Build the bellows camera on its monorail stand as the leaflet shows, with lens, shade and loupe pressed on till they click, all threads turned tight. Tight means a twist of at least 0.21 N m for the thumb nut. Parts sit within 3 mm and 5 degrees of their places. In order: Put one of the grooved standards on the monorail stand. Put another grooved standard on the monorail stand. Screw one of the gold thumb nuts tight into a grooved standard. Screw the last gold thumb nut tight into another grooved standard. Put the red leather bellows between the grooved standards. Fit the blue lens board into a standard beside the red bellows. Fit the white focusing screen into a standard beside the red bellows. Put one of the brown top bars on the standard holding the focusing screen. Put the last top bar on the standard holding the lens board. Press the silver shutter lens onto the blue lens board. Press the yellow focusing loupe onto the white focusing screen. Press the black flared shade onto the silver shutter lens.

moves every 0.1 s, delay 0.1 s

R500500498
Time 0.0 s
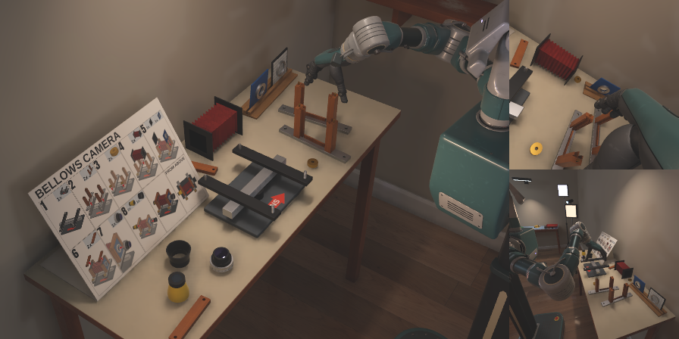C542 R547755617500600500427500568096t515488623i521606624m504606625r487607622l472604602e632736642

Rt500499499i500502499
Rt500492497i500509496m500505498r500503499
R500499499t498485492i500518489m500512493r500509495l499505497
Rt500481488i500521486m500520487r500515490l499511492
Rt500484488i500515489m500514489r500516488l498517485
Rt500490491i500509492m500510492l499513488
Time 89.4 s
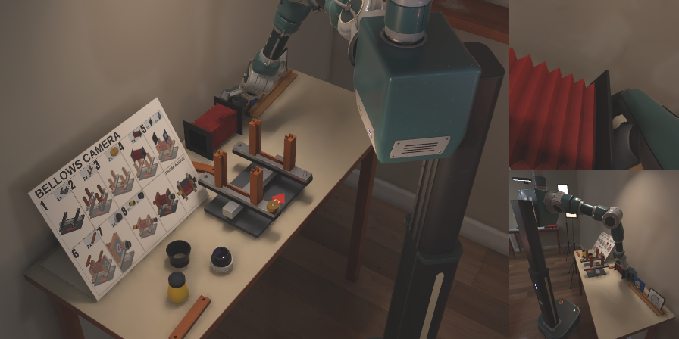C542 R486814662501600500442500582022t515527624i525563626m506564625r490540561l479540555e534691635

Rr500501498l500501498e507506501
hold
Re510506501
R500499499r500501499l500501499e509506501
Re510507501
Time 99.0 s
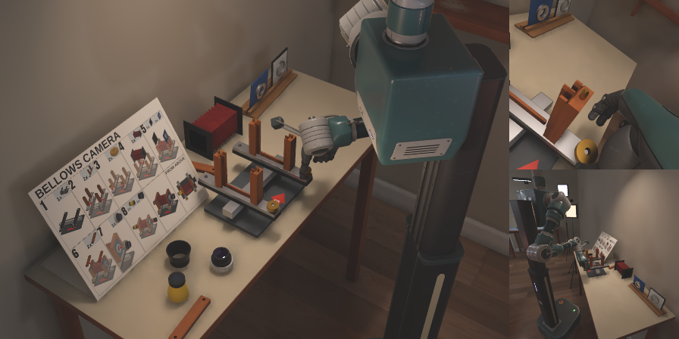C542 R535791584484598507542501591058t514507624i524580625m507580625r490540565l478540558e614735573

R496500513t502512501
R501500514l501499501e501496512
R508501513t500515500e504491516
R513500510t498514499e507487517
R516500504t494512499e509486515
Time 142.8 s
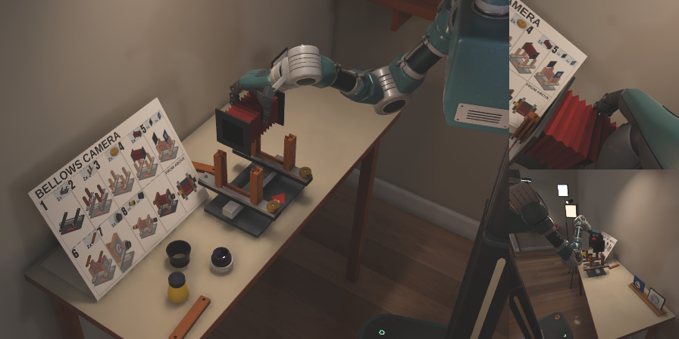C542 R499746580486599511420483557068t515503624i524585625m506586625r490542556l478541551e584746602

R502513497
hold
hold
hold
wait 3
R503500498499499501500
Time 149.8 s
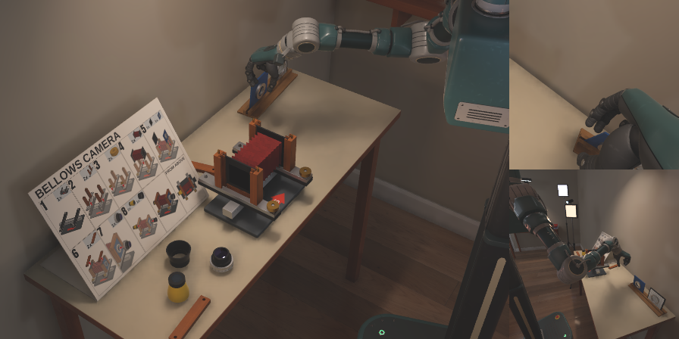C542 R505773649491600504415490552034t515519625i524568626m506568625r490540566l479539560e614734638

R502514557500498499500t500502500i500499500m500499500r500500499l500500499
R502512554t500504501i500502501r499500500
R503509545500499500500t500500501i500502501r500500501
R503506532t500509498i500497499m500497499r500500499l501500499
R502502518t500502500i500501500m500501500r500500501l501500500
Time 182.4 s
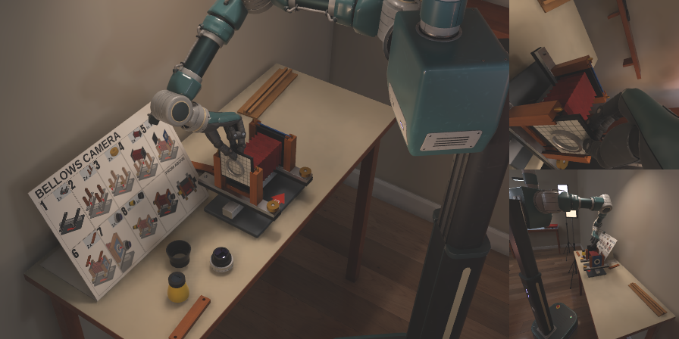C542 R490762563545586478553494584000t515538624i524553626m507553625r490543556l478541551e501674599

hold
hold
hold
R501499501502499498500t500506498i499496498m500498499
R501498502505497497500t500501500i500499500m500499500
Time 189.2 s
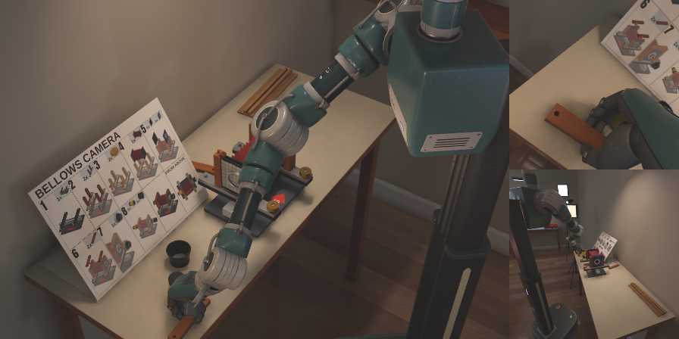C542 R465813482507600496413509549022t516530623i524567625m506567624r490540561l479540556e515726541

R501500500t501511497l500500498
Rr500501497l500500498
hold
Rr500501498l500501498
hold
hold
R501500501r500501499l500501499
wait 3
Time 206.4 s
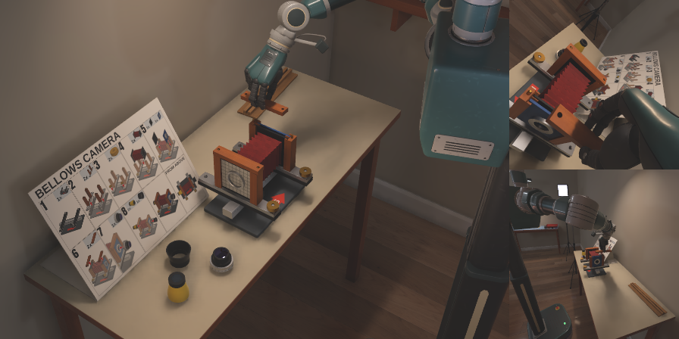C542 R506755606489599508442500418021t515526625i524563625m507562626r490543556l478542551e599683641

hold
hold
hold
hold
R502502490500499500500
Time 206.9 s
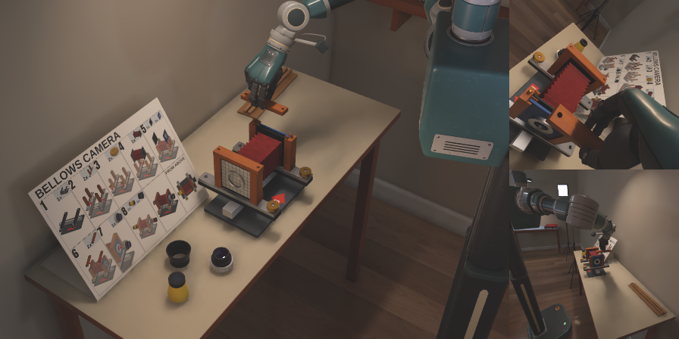C542 R507755606489599508442500418021t515526625i524563625m507562626r490543556l478542551e600683641

R505504481
R512504469500498500500
R517504466501497500500
R515510474
R509515487500499500500t500516496i499494499m499490495
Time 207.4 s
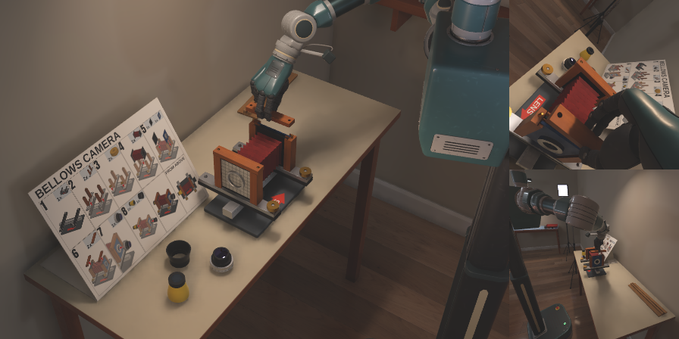C542 R511757594488599508445500416021t515526625i524563625m507562626r490543556l478542551e600683641

R503512496
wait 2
R501499498
hold
R501500498
R500501498500499500500
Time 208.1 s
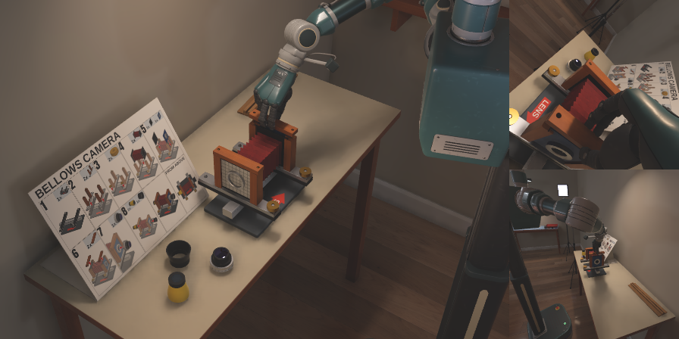C542 R512761593488599508445500416021t515526625i524563626m506562625r490543556l478542551e599685641

R500502498500498500500
R500504498
R500505498
R501506499
R501505499
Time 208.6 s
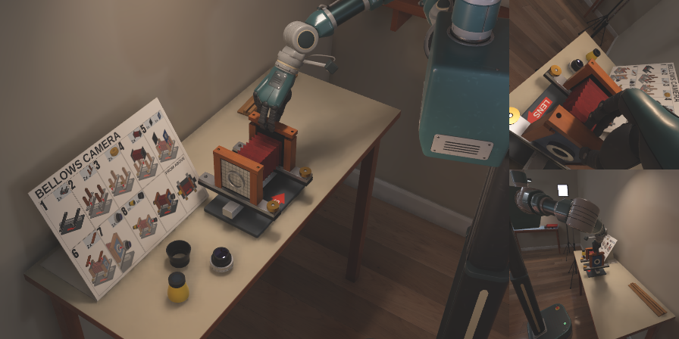C542 R512763593488599507447500415021t515526625i524563626m506562625r490543556l478542551e599686641

R501506498
R501506498
R501505498
hold
R501499499
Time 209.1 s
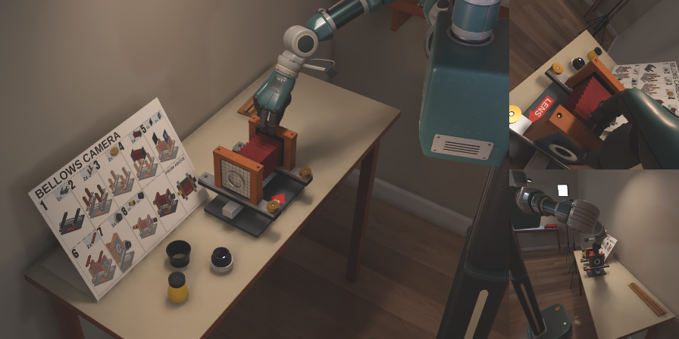C542 R512766593488599507447500415021t515526625i524563626m506562625r490543556l478542551e598687641

hold
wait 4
Rt500512497i499496499m500493497
Rt500504499i500499499m500498499
Rt500499500i500501500m500501500
R500500498t500499500i500501500m500501500
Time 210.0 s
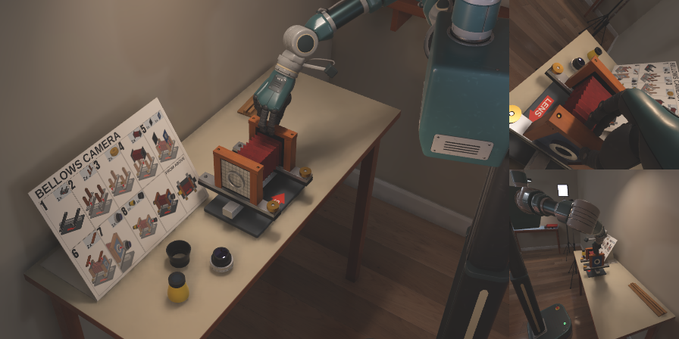C542 R512766593488599507447500415021t515526625i523563626m506562625r490543556l478542551e598687641

Rt500498500i500502500m500502500
Rt500498500i500503500m500502500
Rt500495500i500507500m500506500r500499501l500499501
Rt500495500i500508500m500508500r500499502
Rt500498500m500507500r500498506l501498505
Rr500499504l501499503
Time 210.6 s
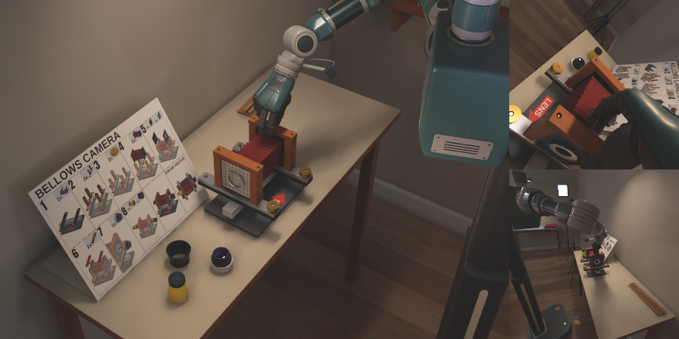C542 R512766593488599507447500415035t515520625i524570626m506569625r490542557l478541551e598687641

Rr500499507l501499506
Rr500499505
Rr500499503l500499504
Rr500500502
Rr500500501
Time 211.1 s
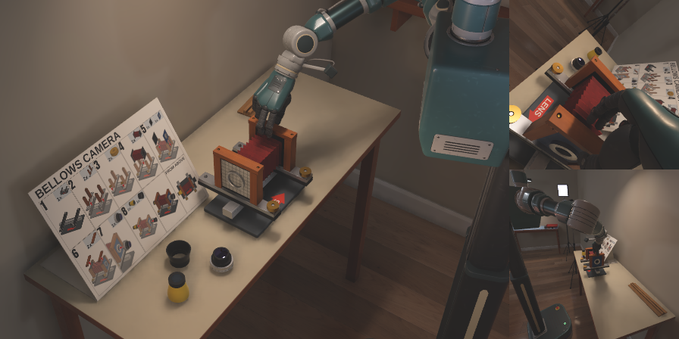C542 R512766593488599507447500415038t515520625i524573626m506573625r490540566l478539560e598687641

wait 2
R502491498
R502482495500501500500t500498500i500502500m500503500
R497474484499506499500t500493500i500508500m500508500
R491475470498512498500t500492500i500509500m500509500
R483483455498517498500m500506500
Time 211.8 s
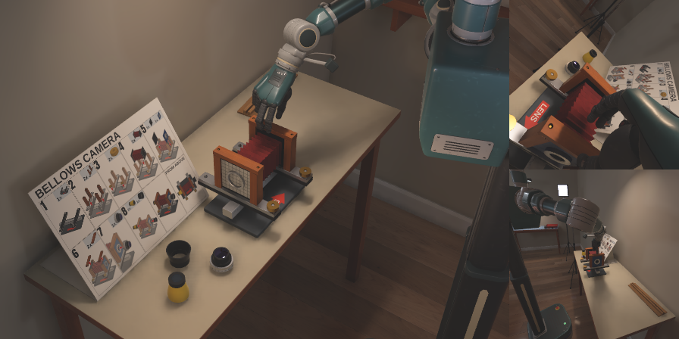C542 R511759589490599507442500418047t515516625i524578626m506578625r490540566l478539560e599685641

R477493446498520498500
R473499441498521498500
R473500441497520498500
R474501441497519499500
R475504442498518499500e449528469
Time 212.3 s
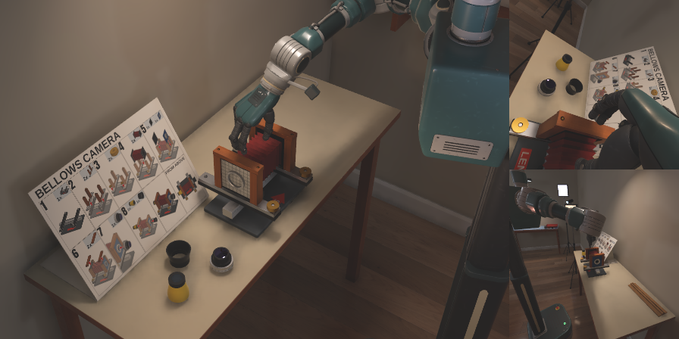C542 R501756566495600506421500439055t515512625i524583626m506582625r490540566l478539560e579694636

R476512443498517499500e451530463
R477522447498516499500e458533459
R480534452498515499500e469537458
R482542458498513500500e477536458
R485550464498511500500e485535460
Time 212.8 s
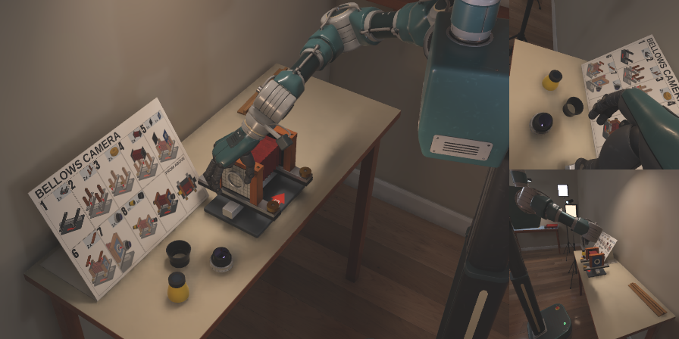C542 R488766536499600502406500466055t515512625i524583626m506582625r490540566l478539560e557710617

R488554470499510500500
R490554475499508500500
R492550479499506500500
R495540486500505501500
R498528491500503501500
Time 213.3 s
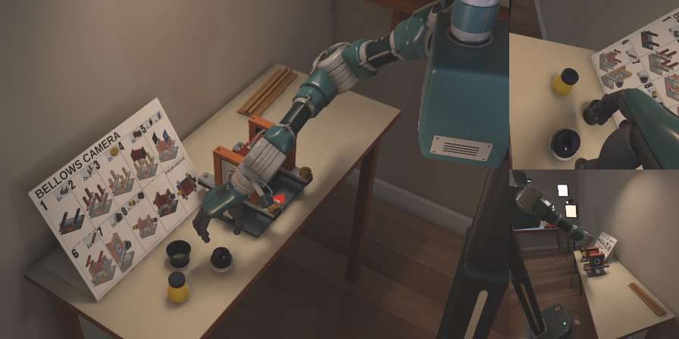C542 R481791523501600500402500480055t515512625i524583626m506582625r490540566l478539560e552726598

R499514496
hold
hold
R501500499
hold
R501502500500501500500
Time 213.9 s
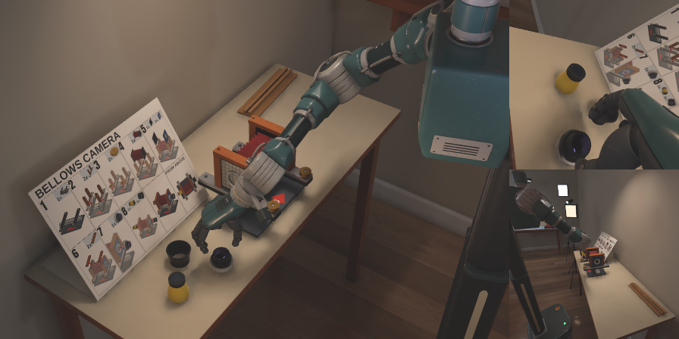C542 R481796521500600500402500482055t515512625i524583626m506582625r490540566l478539560e553730593

R502507501e499499500
R502513502t500501500i500498500m500498500e500501498
R501517501
R501519500
R501516499
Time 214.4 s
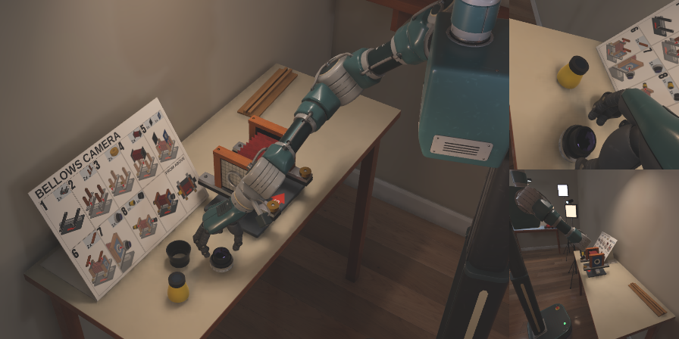C542 R481801522500600500401500483054t515512625i524581626m506581625r490540566l478539560e553731592

R501511499
hold
hold
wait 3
Rt500505500i500495500m500495500
hold
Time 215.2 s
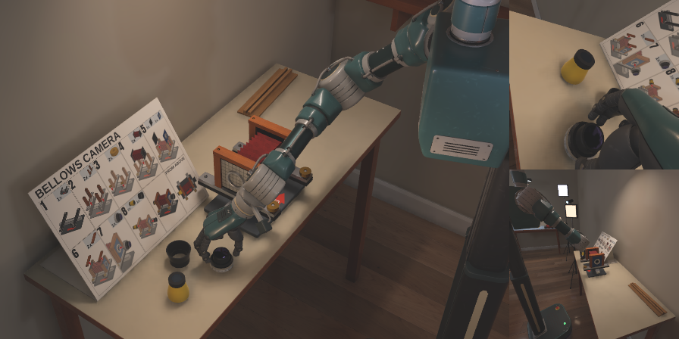C542 R481806522500600500402500483053t515513625i524581626m506580625r490540566l478539560e554732591

Ri500495500m500495500
Rt500505500i500494500m500495500
Ri500494500m500495500
Rt500505500i500494500m500495500
Rt500505500i500494500m500501500
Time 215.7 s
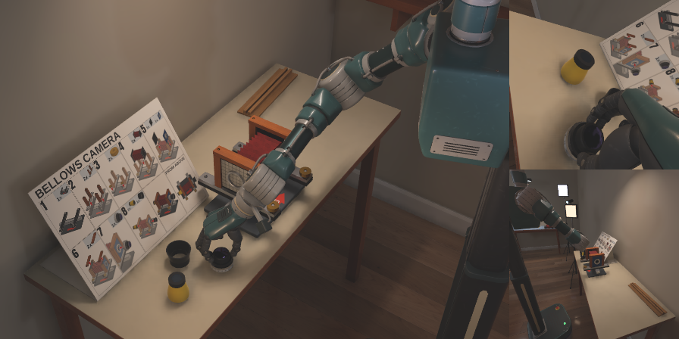C542 R481806522500600500401500483038t515520625i524572626m506573625r490540566l478539560e554732591

Rt500505499i500497499m500498499
Rt501515497i499493498m500494498r500500498l501501498
Rt503524493i498489496m500489496r500500497
Rt503527492i498487496m500487496r500500497l501501497
Ri498486496m499486495r500500497
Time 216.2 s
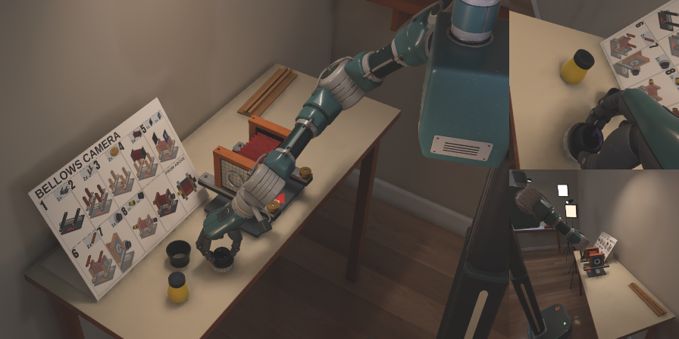C542 R481806522500600500401500483034t515521624i524570625m506572625r490540564l479540558e554732591

Rr500500497l500500498
Rr500500497l500500498
Rr500500497l500500498
R501499500
R501491500500500499500r500501497l500501498
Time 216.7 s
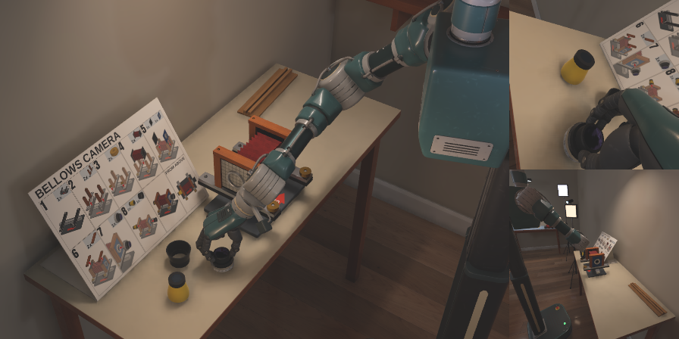C542 R481806522500600500402500483033t515522624i524570625m505572625r490540560l479540555e554732591

R500480500500501499500
R498465501500504498500
R498455505500507495500m501485495r500501499l500501498e489483511
R496444510499512491500e484477511
R495439515499517488500e482475509
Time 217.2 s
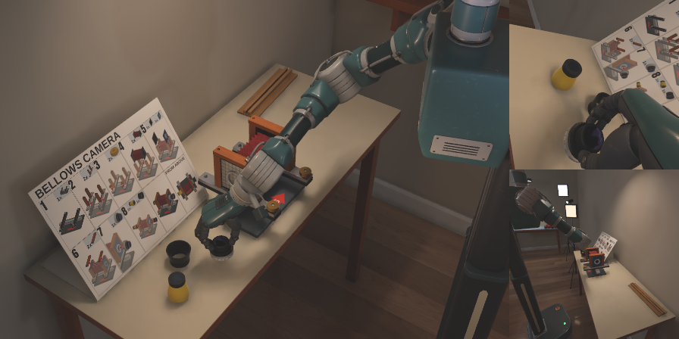C542 R481794524503600499401503488033t515522624i524570625m506572625r490541557l478541552e552729594

R495437518498521486500m499488496r500501499e482476507
R497437522497522485500e484476507
R502441531494525484500e493479514
R508448540490527484500e503482522
R515459548487529484500
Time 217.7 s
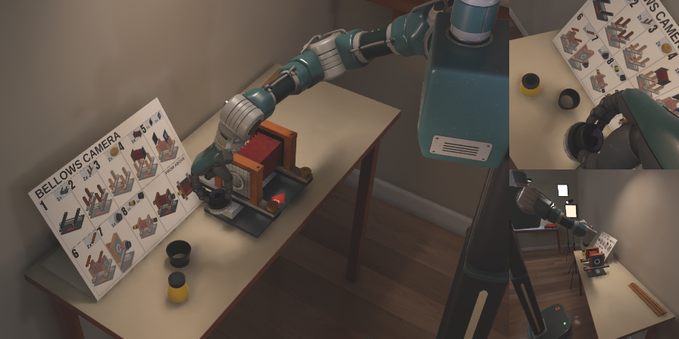C542 R480764534524596489406526521032t515522624i523570625m506570625r490542556l478542551e545717599

R519467552484530484500
R523476555482530485500
R525481556481530487500
R527487557481529487500
R529491557480529488500e552495535
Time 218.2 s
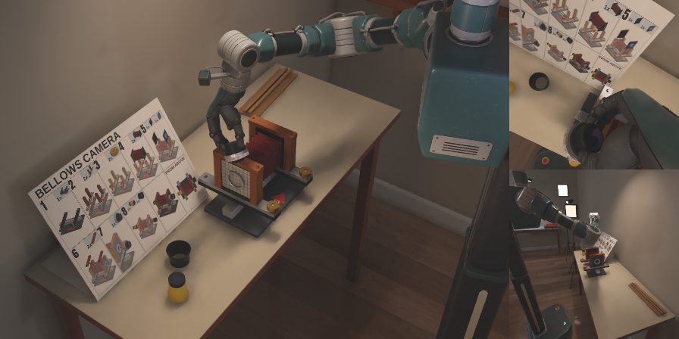C542 R489748559532580449435558550032t515522624i523570625m506570625r490542556l478542551e559714616

R530493557480529489500
R531495557480529489500t501525493r499501500
R531498555479529490500
R531502553479529490500
R532509551479529491500
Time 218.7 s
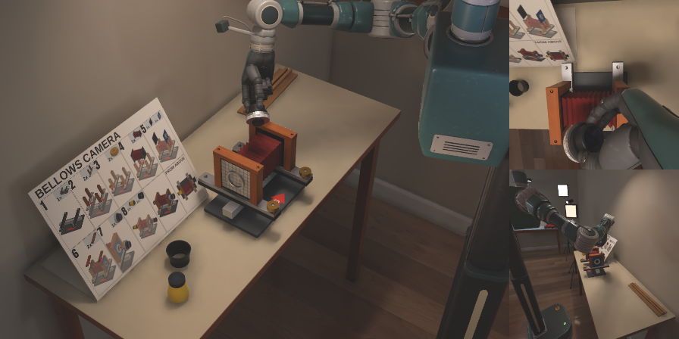C542 R503744587509550414475585547032t515522624i523570625m505570625r490543556l478542551e588711631

R532516548479529492500
R532529543480528494500
R531540536481526497500
R527553523485522500500
R522560512488519502500
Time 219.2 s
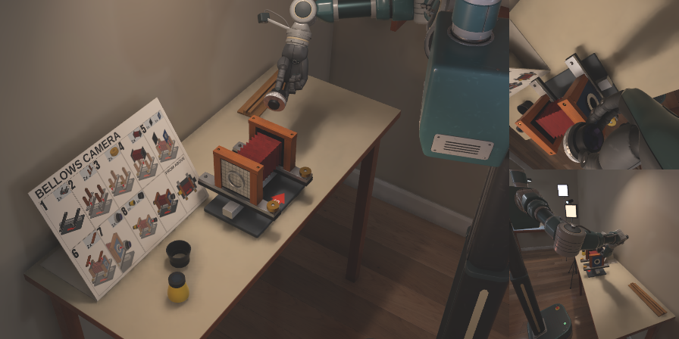C542 R517754610468517407503598518032t515522624i523570625m505570625r490543556l478542551e613704635

R518562503490516503500
R514557500492514503500
R505538492495509502500
R496518485498504501500
R493504487
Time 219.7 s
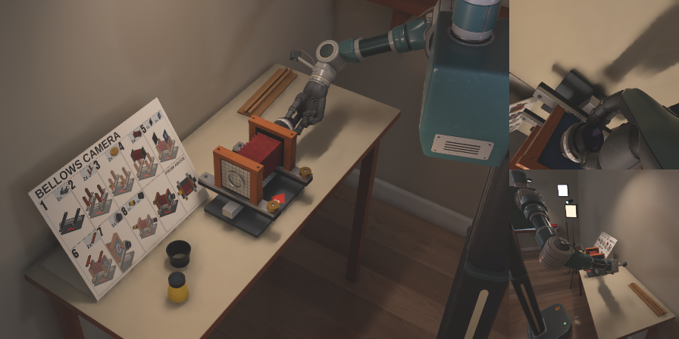C542 R524781613444500417501600500032t515522624i523570625m505570625r490543556l478542551e621717627

R497500493
hold
hold
hold
hold
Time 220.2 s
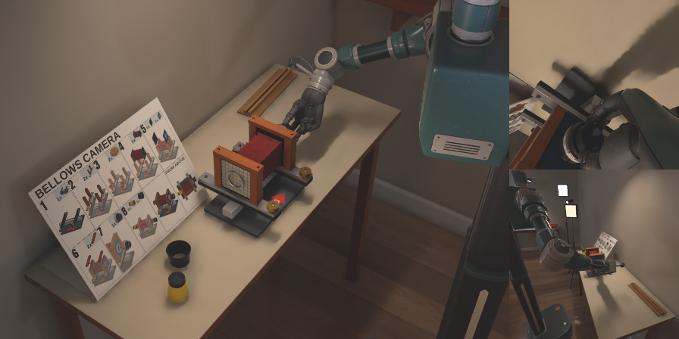C542 R522782610443500418501600500032t515522624i523570625m505570625r490543556l478542551e621719626

hold
R501498497501497500500
R502498496502495500500t500525493
R500498495
R499498494501498500500
R498499493
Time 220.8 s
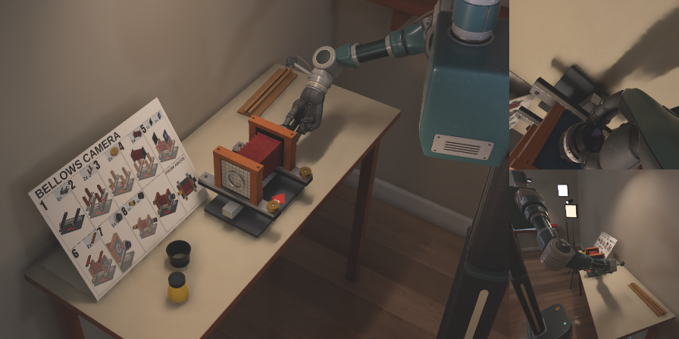C542 R522782609447502415501600502032t514522624i523570625m505570625r490543556l478542551e620719627

R497499493
R497499493
R497499494
R497499494
R497499494
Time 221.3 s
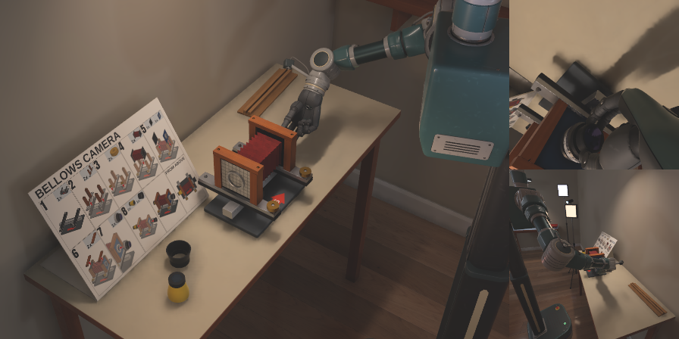C542 R520782607447502415501600502032t514522624i523570625m505570625r490543556l478542551e619719626

R497499493
R497499493
R497498493
hold
Rt503525493
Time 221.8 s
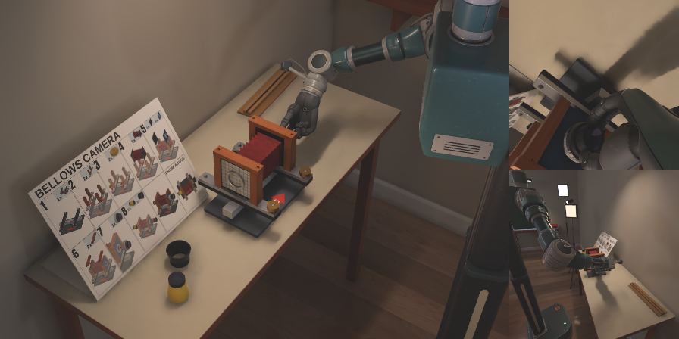C542 R519782604447502415501600502032t513523624i523570625m505570625r490543556l478542551e618720626

hold
hold
R501499500
R503499501
R503499501
hold
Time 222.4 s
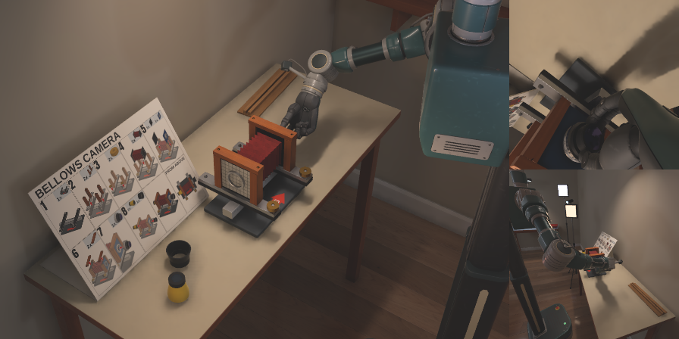C542 R519782604447502415501600502032t514523624i523570625m505570625r490543556l478542551e618720626

hold
R502499501
R502499502
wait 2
R501499500t501513498i499492499m500493498
R500499498t500499500i500499500m500499500
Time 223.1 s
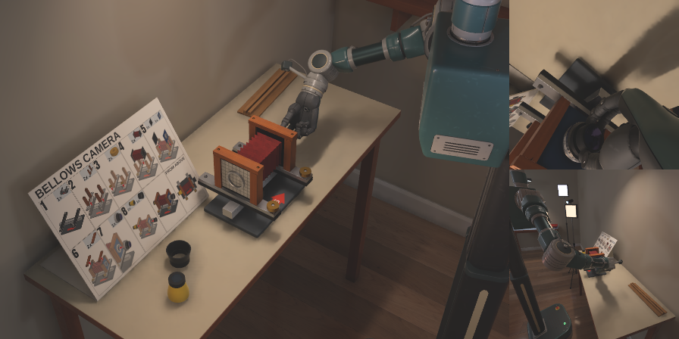C542 R519782605448502415501600502032t514523624i524570625m505570625r490543556l478542551e618720626

Ri500501500m500501500
Rt500499500i500502500m500502500
Rt500498500m500502500
Rt500497500i500502500m500502500
Rt500494499i500506499m500506499r500498503l500499503
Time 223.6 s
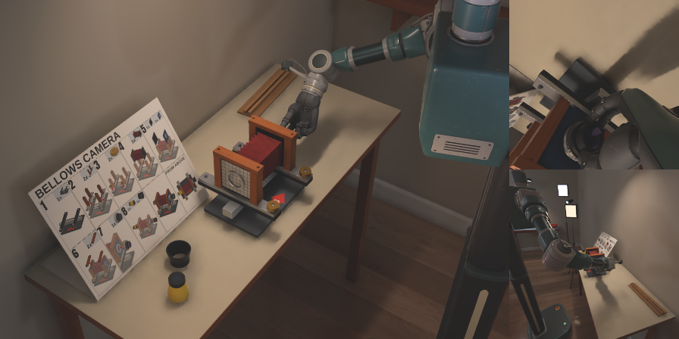C542 R519782605447502415501600502037t514521624i524573626m505573626r490543556l478542551e618720626

Rt501495500i500507499m501507499r500499503
Rt501497500i500504500m501504500r500498507l501498506
Ri500500501m501500500l501499503
Ri500499500r500500504l500500503
Ri500499500r500500502l500500502
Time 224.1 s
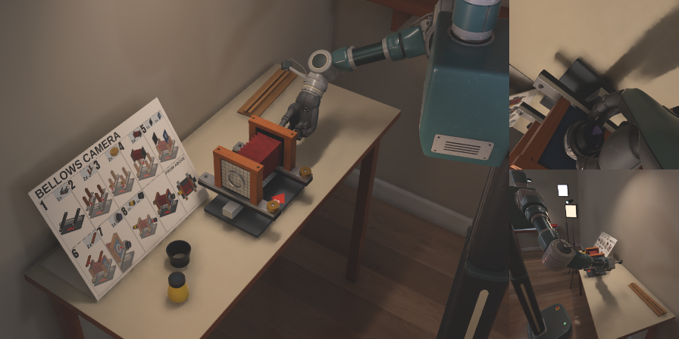C542 R519782605447502415501600502050t515515624i524580626m506580625r490541563l478540556e618720626

Rr500500502
hold
Rl501500501
hold
R501499500
R505499506l500499501
R508496514t500497500i500503500m500503500
R508486521501499500500t500496500i500505500m500505500
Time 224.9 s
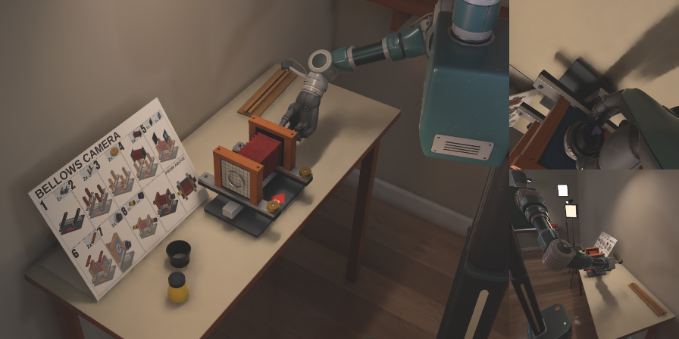C542 R519782605447502415501600502049t515515624i524579626m507579625r490541566l479539559e619720626

R502472524503499500500t500496500i500504500
R491457520505499501500e497473516
R481447511506498501500e492471517
R474442504507497502500
R471443497508497502500
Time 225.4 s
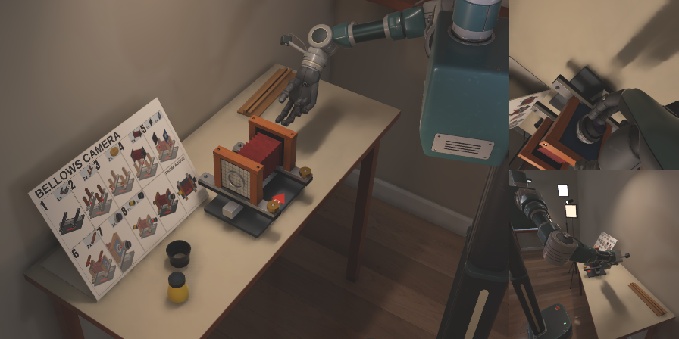C542 R518767615449506414500600507058t515511624i524583626m507584625r490541566l478539560e618709632

R468450483510496503500
R466461468513495504500
R466475454514494505500
R467485447515495505500
R470495443515495505500
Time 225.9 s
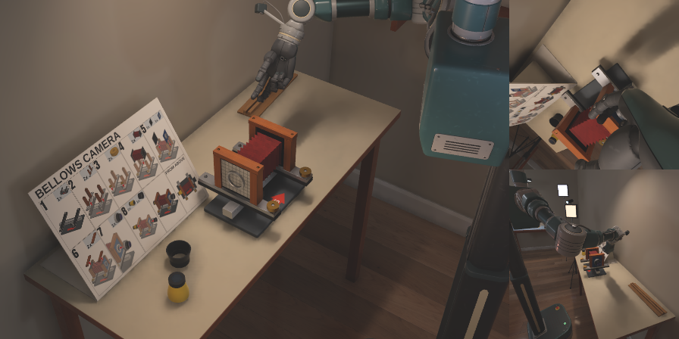C542 R502746605455521413494596526058t515511624i524583626m507584625r490541566l478539560e609705635

R473500441514495506500
R475505440514495506500
R476507440514495505500
R476508440514495505500
R475508440514495505500
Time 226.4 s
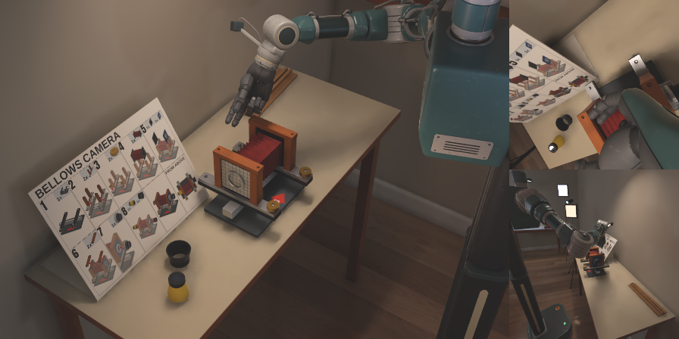C542 R488746577460538417482586548058t515511624i524583626m507584625r490541566l478539560e591716629

R476508440514495505500
R476509441514495506500
R478512441515495507500e458514464
R479517441516494507500e460512462
R481523443517494508500e464512459
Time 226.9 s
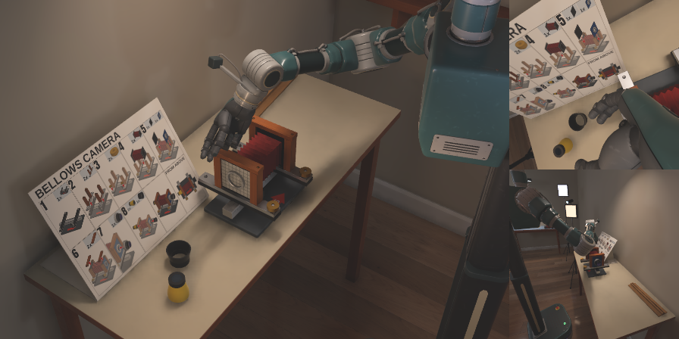C542 R476751550463552423470572563058t515511624i524583626m507584625r490541566l478539560e569726613

R482528445518494509500e470513457
R485534449519493511500e476512457
R488539452519492511500e482512457
R491546456520492512500e488513458
R493549460520492513500e491513458
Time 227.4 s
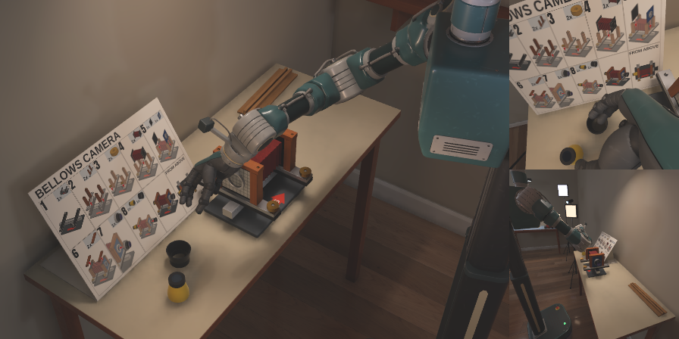C542 R466767521461569439451541577058t515511624i524583626m507584625r490541566l478539560e554732592

R497551466519492513500e496513460
R499548472517493512500e499512463
R501539481513495509500e501509470
R501528488509496506500e501506478
R501514494505498503500e500502489
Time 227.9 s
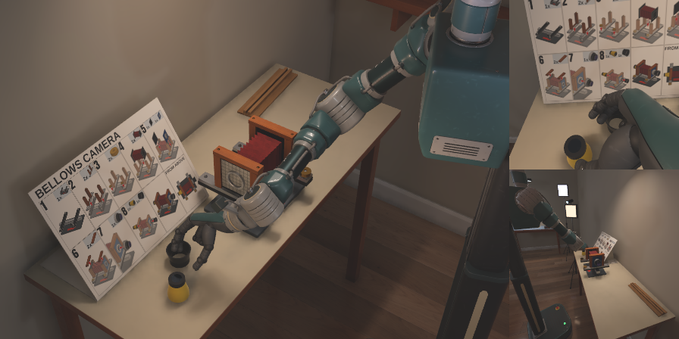C542 R463790506453576456437505577058t515511624i524583626m507584625r490541566l478539560e552738572

R501506498
hold
hold
hold
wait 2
R501500500
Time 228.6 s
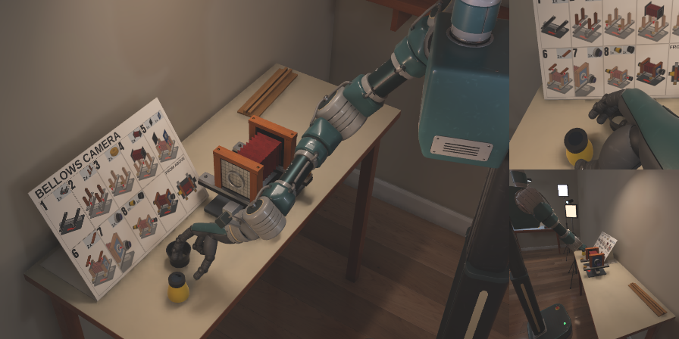C542 R463794504451577458435500576058t515511624i524583626m507584625r490541566l478539560e552738570

R501500501
hold
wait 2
R498505496t500502500i500498500m500498500
R494510494t501505500
R491516491t500501500
